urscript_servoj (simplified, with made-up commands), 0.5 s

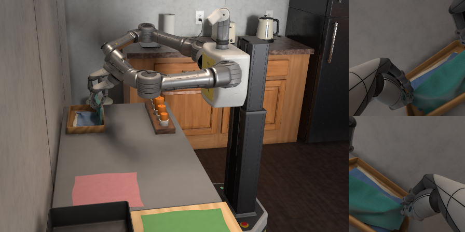R joints 85 67 -83 99 -120 56 -116, 693 -235 126, 10 0 -99, 99 0 10, 0, tips 18 47 135, 26 58 136, 5 52 135, -11 51 131. L joints 84 30 -67 88 -133 82 -105, 683 -45 127, 10 0 -100, -100 0 -10, 0, tips 17 -43 134, 24 -57 133, 5 -53 130, -11 -73 132. Torso joints 641. Base. Camera 728 1896 853, -21 -90 -38, -98 21 3
right: servoj([1.4856, 1.1743, -1.4526, 1.7297, -2.0895, 0.9694, -2.0331])
right: rq_move(255)
right: set_thumb([0.018, 0.047, 0.135])
right: set_index([0.026, 0.058, 0.136])
right: set_middle([0.005, 0.052, 0.135])
right: set_ring([-0.011, 0.051, 0.131])
left: servoj([1.4675, 0.5254, -1.1716, 1.5279, -2.3240, 1.4341, -1.8402])
left: rq_move(255)
left: set_thumb([0.017, -0.043, 0.134])
left: set_index([0.024, -0.057, 0.133])
left: set_middle([0.005, -0.053, 0.130])
left: set_ring([-0.011, -0.073, 0.132])
set_torso([0.641])
set_base([0.000, 0.000, 0.0000])

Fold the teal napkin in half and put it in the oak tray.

right: servoj([1.4738, 1.1566, -1.4551, 1.6870, -2.0727, 0.9438, -2.0670])
right: set_thumb([0.024, 0.087, 0.112])
right: set_index([0.019, 0.032, 0.125])
right: set_middle([0.006, 0.041, 0.128])
right: set_ring([-0.011, 0.051, 0.132])
left: servoj([1.4627, 0.5200, -1.1757, 1.5067, -2.3287, 1.4178, -1.8499])
left: set_thumb([0.019, -0.047, 0.132])
left: set_index([0.024, -0.052, 0.131])
left: set_middle([0.005, -0.052, 0.129])
left: set_ring([-0.011, -0.072, 0.132])
set_base([0.000, 0.000, -0.0002])
